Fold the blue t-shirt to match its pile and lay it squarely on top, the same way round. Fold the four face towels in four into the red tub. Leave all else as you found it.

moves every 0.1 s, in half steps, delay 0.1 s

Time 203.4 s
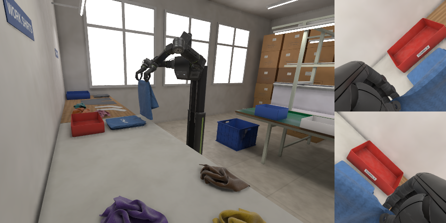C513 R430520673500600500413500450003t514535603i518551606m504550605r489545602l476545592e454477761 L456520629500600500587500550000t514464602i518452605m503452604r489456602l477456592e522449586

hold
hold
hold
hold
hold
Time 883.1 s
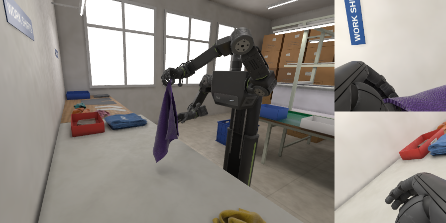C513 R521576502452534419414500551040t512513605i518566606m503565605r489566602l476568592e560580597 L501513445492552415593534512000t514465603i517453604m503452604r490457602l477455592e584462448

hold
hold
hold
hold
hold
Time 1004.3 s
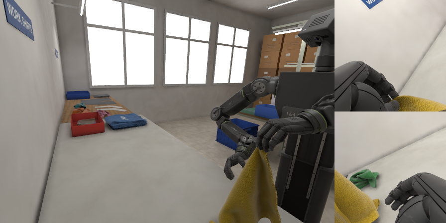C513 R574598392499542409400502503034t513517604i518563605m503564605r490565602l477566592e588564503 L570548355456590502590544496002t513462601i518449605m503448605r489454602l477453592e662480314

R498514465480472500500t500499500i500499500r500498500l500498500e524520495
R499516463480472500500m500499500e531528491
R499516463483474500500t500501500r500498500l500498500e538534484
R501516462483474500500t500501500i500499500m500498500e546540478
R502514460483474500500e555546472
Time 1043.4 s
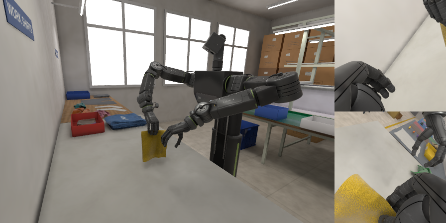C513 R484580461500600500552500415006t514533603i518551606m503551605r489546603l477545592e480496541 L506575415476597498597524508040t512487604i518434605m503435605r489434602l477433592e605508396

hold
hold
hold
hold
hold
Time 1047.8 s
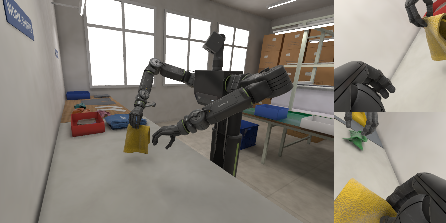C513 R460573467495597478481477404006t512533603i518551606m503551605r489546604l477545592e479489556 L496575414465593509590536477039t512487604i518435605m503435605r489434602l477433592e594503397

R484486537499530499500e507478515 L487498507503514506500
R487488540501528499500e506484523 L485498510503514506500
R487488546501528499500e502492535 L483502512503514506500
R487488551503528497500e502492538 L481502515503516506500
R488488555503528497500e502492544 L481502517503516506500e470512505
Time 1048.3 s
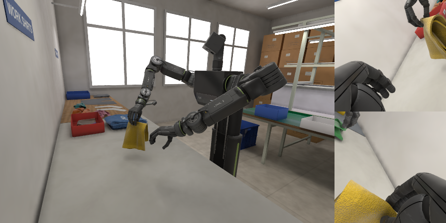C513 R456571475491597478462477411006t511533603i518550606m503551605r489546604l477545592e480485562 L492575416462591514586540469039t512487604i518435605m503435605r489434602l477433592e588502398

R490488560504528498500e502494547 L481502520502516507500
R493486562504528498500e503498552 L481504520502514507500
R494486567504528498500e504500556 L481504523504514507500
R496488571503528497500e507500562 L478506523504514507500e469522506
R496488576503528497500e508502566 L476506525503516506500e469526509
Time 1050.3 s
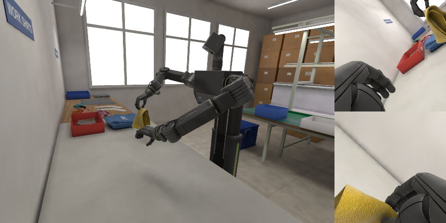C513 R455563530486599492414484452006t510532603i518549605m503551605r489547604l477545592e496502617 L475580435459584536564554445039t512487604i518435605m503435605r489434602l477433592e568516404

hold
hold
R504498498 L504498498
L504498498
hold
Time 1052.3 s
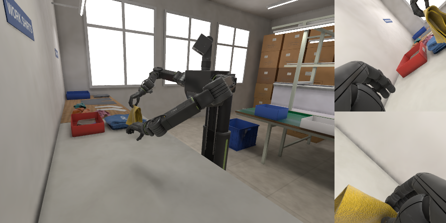C513 R434562551486599492414484452006t510532603i518549605m503551605r489547604l477545592e475502638 L455580456459584536564554446039t512487604i518435605m503435605r489434602l477433592e548516426

B515439500
B516436500
B517433501
B518431500
B518430500
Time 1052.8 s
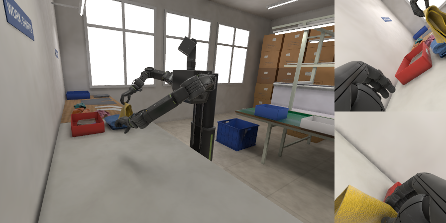C513 R410563576486599492414484452006t510532603i518549605m503551605r489547604l477545592e451502663 L431580481459584536564554446039t512487604i518435605m503435605r489434602l477433592e524516451

B518430500
B518430501
B518430501
B517431500
L503498500 B517433500
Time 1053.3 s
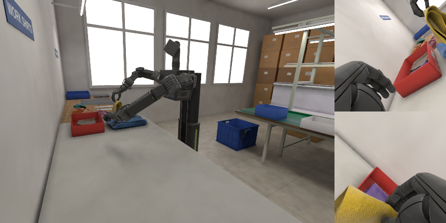C513 R384563603486599492414484451006t510532603i518549605m503551605r489547604l477545592e425502690 L405580508459584535564554446039t512487604i518435605m503435605r489434602l477433592e498516478

B516437500
B515440501
B514444500
B513449500
B512454500
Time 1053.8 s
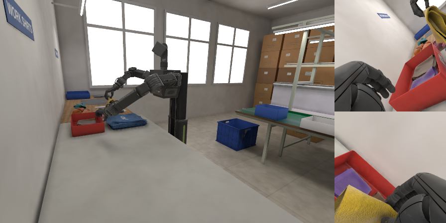C513 R364563624486599492414484451006t510532603i518549605m503551605r489547604l477545592e403502713 L384580529459584535564554446039t512487604i518435605m503435605r489434602l477433592e476516500

B510459501
B509465500
B507472500
B506479500
B504485500
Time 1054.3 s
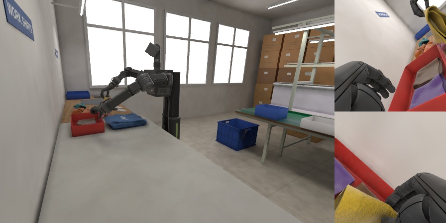C513 R350563638486599492414484451006t510532603i518549605m503551605r489547604l477545592e390502725 L371580543459584535564554446039t512487604i518435605m503435605r489434602l477433592e464516513

B502492500
hold
hold
hold
hold
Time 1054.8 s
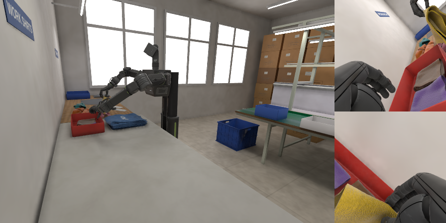C513 R349563640486599492414484451006t510532603i518549605m503551605r489547604l477545592e389502727 L369580545459584535564554446039t512487604i518435605m503435605r489434602l477433592e463516515

hold
hold
hold
hold
hold
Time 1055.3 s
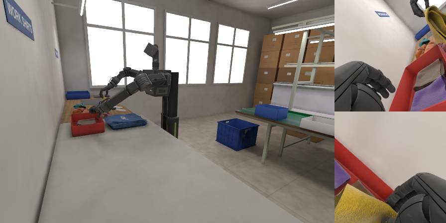C513 R349563640486599492414484451006t510532603i518549605m503551605r489547604l477545592e389502727 L369580545459584535564554446039t512487604i518435605m503435605r489434602l477433592e463516515

hold
hold
hold
hold
hold
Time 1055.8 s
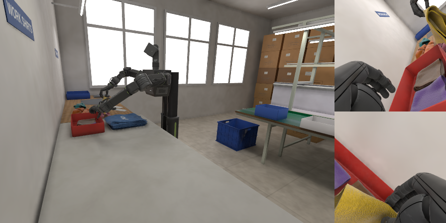C513 R349563640486599492414484451006t509532603i518549605m503551605r489547604l477545592e389502727 L369580545459584535564554446039t512487604i518435605m503435605r489434602l477433592e463516515

hold
hold
hold
hold
hold
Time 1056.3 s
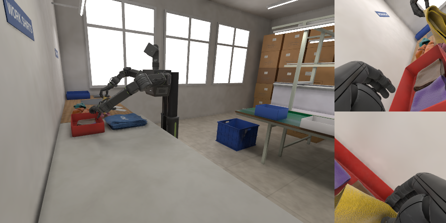C513 R349563640486599492414484451006t509532603i518549605m503551605r489547604l477545592e389502727 L369580545459584535564554446039t512487604i518435605m503435605r489434602l477433592e463516515

hold
hold
hold
hold
hold
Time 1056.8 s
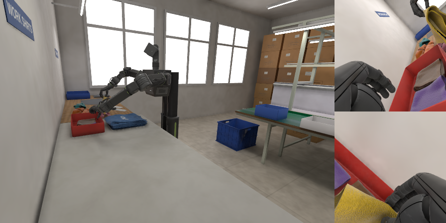C513 R349563640486599492414484451006t509532603i518549605m503551605r489547604l477545592e389502727 L369580545459584535564554446039t512487604i518435605m503435605r489434602l477433592e463516515

hold
hold
R504510498
R504522496e490512493
R506534494e487520490
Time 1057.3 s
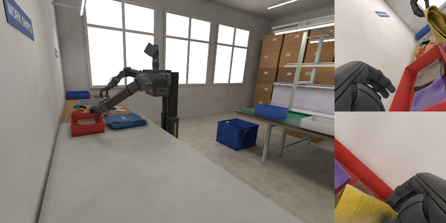C513 R349564640486599492414484451006t509532603i518549605m503551605r489547604l477545592e389502726 L369580545459584535564554446039t512487604i518435605m503435605r489434602l477433592e463516515

R504538496e487526490
R503540497501500499500e487524490
R501538499e488526489
R499538499500500497500e488522489
R497538497500500497500e488522489
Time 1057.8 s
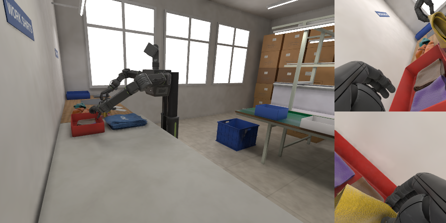C513 R349571639487599493414485451006t509532603i518549605m503551605r489547604l477545592e386507725 L369580545459584535564554446039t512487604i518435605m503435605r489434602l477433592e463516515

R491538495e486524483
R487540490501500499500e481522479
R481540488501500499500e478520474
R476538485
R471538484501502499500t505518492
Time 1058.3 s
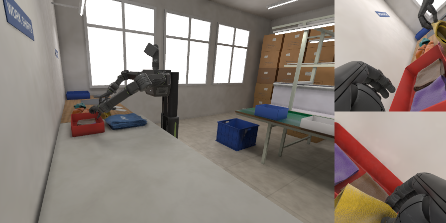C513 R346580637489599493414487451006t509532603i518549605m503551605r489547604l477545592e383511721 L369580545459584535564554446039t512487604i518435605m503435605r489434602l477433592e463516515

R470534482
R471532484501500499500
R473530482500500497500
R473528482501500496500
R473526482
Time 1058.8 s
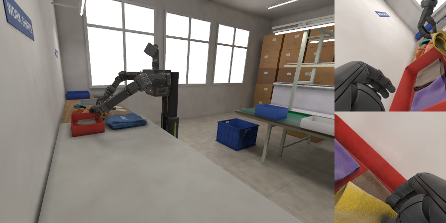C513 R340587634491599494414489451006t509532603i518549605m503551605r489547604l477545592e379513714 L369580545459584535564554446039t512487604i518435605m503435605r489434602l477433592e463516515

R470524482503500497500
R470524482
R468522481503500497500
R468522481e479498458
R467522482503502497500e481500454
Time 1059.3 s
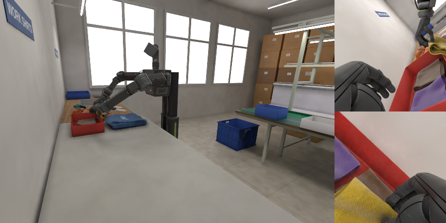C513 R333593630493600496413492451006t509532603i518549605m503551605r489547604l477545592e375514707 L369580545459584535564554446039t512487604i518435605m503435605r489434602l477433592e463516515

R466522481
R466520481503500497500
R466520478
R467518479501500496500e489518465
R467516479
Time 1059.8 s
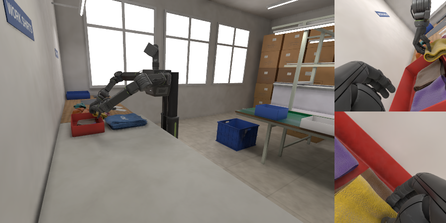C513 R326597626495600497413495451006t510532603i518549605m503551605r489547604l477545592e371515698 L369580545459584535564554446039t512487604i518435605m503435605r489434602l477433592e463516515

R467514482501500496500
R466512481
R467512479503500497500
R466512478
R464512480
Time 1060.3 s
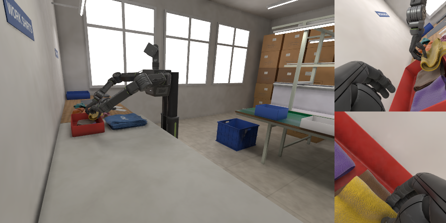C513 R319601622498600499413498450006t510532603i518549605m503551605r489547604l477545592e370518691 L369580545459584535564554446039t512487604i518435605m503435605r489434602l477433592e463516515

R463512478501500499500
R463512478
R463514478501500499500e496526449
R463516478e500532453
R464516480
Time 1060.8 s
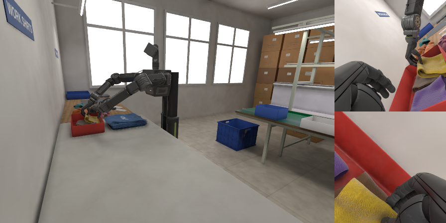C513 R310604617500600500413500450006t510532603i518549605m503551605r489547604l477545592e368521681 L369580545459584535564554446039t512487604i518435605m503435605r489434602l477433592e463516515

R467518479
R468520481
R470520482
R473520485
R479520488
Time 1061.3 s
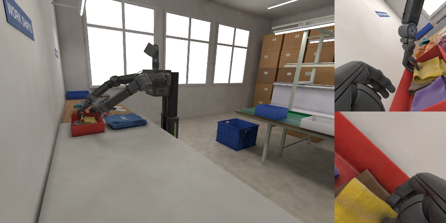C513 R304608613500600500413500450006t510532603i518549605m503551605r489547604l477545592e369528672 L369580545459584535564554446039t512487604i518435605m503435605r489434602l477433592e463516515

R483520489
R490514493
hold
hold
hold
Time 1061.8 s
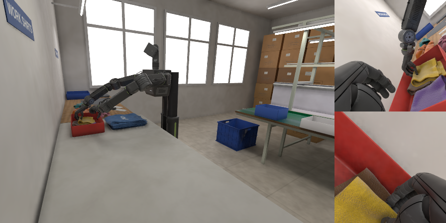C513 R300612611500600500413500450006t510532603i518549605m503551605r489547604l477545592e371532667 L369580545459584535564554446039t512487604i518435605m503435605r489434602l477433592e463516515

hold
R503496503499502504500t505516494i499490497m500494498r500498499l500501500
R501496501496502507500t504508497i499495498m500497499r500501499l500504500
R500496500495500511500t503494501i500506500m500505500r500506498l500508500
R499496499492500514500t503495501i500502500m500501500r500505499l500505500
R494494497490500516500t503489501i500508500m500506500r501509499l499509500
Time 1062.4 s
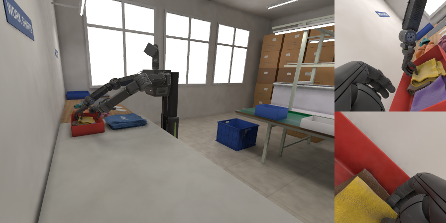C513 R299611611495600497413494451013t511528604i518553605m503554605r489551602l477552592e370531668 L369580545459584535564554446039t512487604i518435605m503435605r489434602l477433592e463516515

R494494494488500519500t502489501i500508500m500506500r500508500l500507500
R493492493488500519500t501490500i500506500m500505500l500507500
R496488493488500521500t500497500i500502500r500503500l500505500
R496478496489500520500t500501500
R499466499490500519500t500505500i500497500m500498500r500498500l500499500
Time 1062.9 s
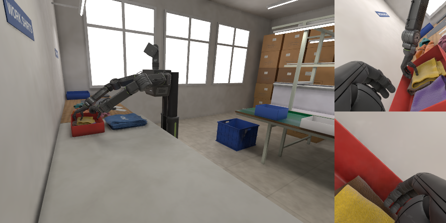C513 R297610609483598490414480452029t513518605i518559606m503559606r489559602l477560592e371534672 L369580545459584535564554446039t512487604i518435605m503435605r489434602l477433592e463516515

R506454503490500516500t500507499i500497499m500498499r500494500l500494500
R514446508492500514500t499503500i500497500m500497500r500498500l500498500
R524444515493500513500t500503499r500498500l500498500
R532446519493500510500t500508498i500496499m500498499r500501500l500501500
R536448520495498509500t500499500i499500500m500499500
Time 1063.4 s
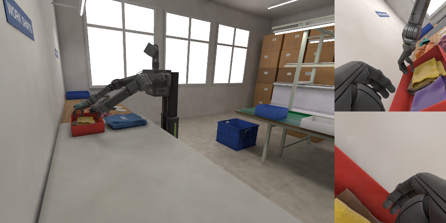C513 R299599611472595485417468454018t513525604i518555605m503556605r489556602l477557592e371533684 L369580545459584535564554446039t512487604i518435605m503435605r489434602l477433592e463516515

R540448522496498507500i500502500m500501500r500502500l500502500
R542448523
R543448525497500503500t500496501i500503500m500503500r500502500l500503500e507474554
R546450524497500503500e510474554
R549452527497500503500t500497500i500502500m500503500r500502500l500503500e511474552
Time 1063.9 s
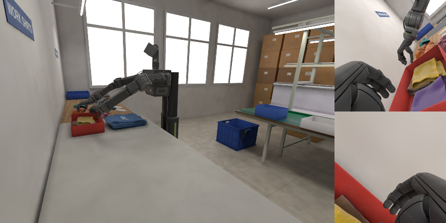C513 R306590615469593482419464454023t513522604i518557605m503557605r489558602l477560592e373529697 L369580545459584535564554446039t512487604i518435605m503435605r489434602l477433592e463516515

R553454529t500497500i500502500m500503500r500503500
R553454529i500502500m500502500
R557454530t500497500i500503500m500503500r500503500l500503500
R560456530
R563456530t500496500i500504500m500504500r500504500l500504500
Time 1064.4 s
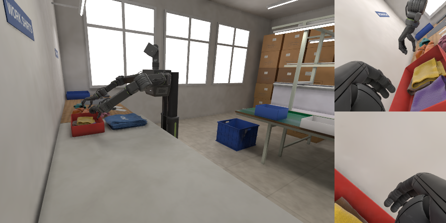C513 R316581620467593481419463454030t512518604i517561605m503561605r489561602l477563592e376524708 L369580545459584535564554446039t512487604i518435605m503435605r489434602l477433592e463516515

R567456528t500497500i500502500m500502500r500502500l500502500
R571456530t500495500i500504500m500504500r500504500l500504500
R574458532t500498500i500502500m500502500r500502500l500502500
R577460532t500496500i500505500m500504500r500504500l500504500
R574464532i500503500
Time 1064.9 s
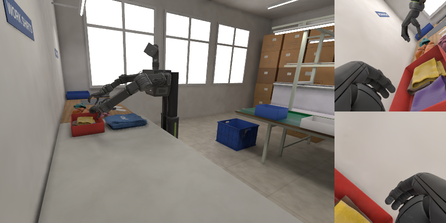C513 R332571627467593481419462454040t512513604i518566605m503566605r489566602l477568592e382521718 L369580545459584535564554446039t512487604i518435605m503435605r489434602l477433592e463516515

R556474523
hold
hold
hold
R503498500
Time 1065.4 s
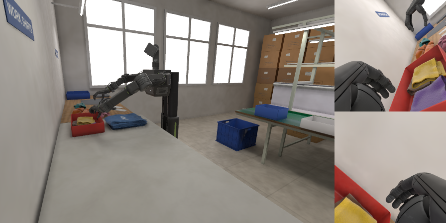C513 R338568630468593481419463454044t512511604i518568605m503568605r489568602l477570592e385520723 L369580545459584535564554446039t512487604i518435605m503435605r489434602l477433592e463516515

hold
B500502500
B500508500
B500517500
B500527500
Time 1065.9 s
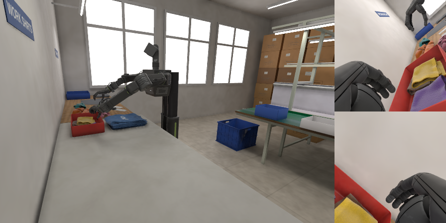C513 R339568629468593481419463454044t512511604i518568605m503568605r489568602l477570592e386520720 L370580544459584535564554446039t512487604i518435605m503435605r489434602l477433592e464516512

B500536500
B500544500
B500551500
B499557499
B499563499
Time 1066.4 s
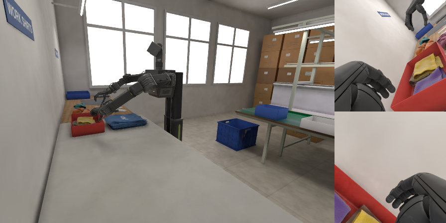C513 R350568610468593481419463454044t512511604i518568605m503568605r489568602l477570592e398520699 L381580524459584535564554446039t512487604i518435605m503435605r489434602l477433592e476516492

B500567500
B500570500
B500571500
B500572499
B500571500
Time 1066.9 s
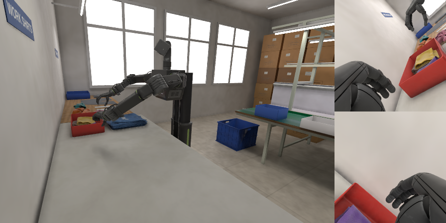C513 R370568576468593482419463454044t512511604i518568605m503568605r489568602l477570592e416520668 L400580490459584536564554446039t512487604i518435605m503435605r489434602l477433592e494516460

B500570500
B499566500
B499562499
B500556500
B500550500
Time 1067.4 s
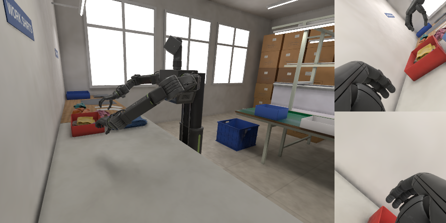C513 R387568547468593482419463455044t512511604i518568605m503568605r489568602l477570592e433520639 L417580461459584536564555446039t512487604i518435605m503435605r489434602l477433592e510516431

B500542500
B500534499
B500525500
B500515500
B500506500
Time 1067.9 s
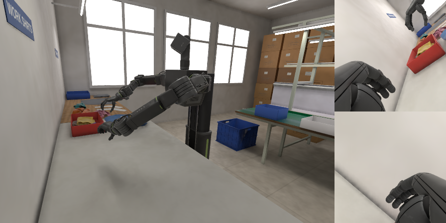C513 R395568533468593482419463454044t512511604i518568605m503568605r489568602l477570592e441520625 L425580447459584536564555446039t512487604i518435605m503435605r489434602l477433592e518516417

hold
hold
hold
hold
hold
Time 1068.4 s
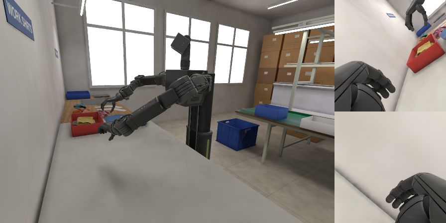C513 R394568533468593481419463455044t512511604i518568605m503568605r489568602l477570592e441520625 L425580448459584535564554445039t512487604i518435605m503435605r489434602l477433592e518516417

L522498483500486500500
L539498468499474499500
L554500452499462499500
L561500448499460499500r500501500
L563502446500458497500
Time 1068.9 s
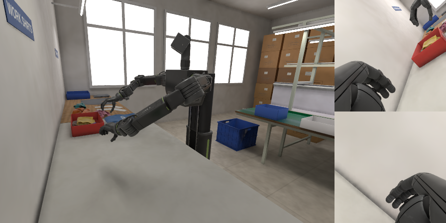C513 R395568533468593481419463455044t512511604i518568605m503568605r489568602l477570592e441520625 L430580442455584529571554455039t512487604i518435605m503435605r489434602l477433592e530517412

L560502449501458499500
L557502449501458499500
L557504449500458497500
L558504451500458497500
L561504451499458499500
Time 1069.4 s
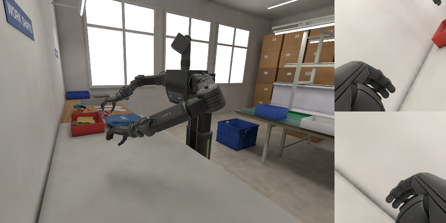C513 R395568533468593482419463455044t512511604i518568605m503568605r489568602l477570592e441520625 L443581430449585513583552481039t512487604i518435605m503435605r489435602l477433592e551526410

L561504451499458499500
L561504448497458497500l500501500
L560504446499458499500
L558504448499456499500
L557504449499456499500
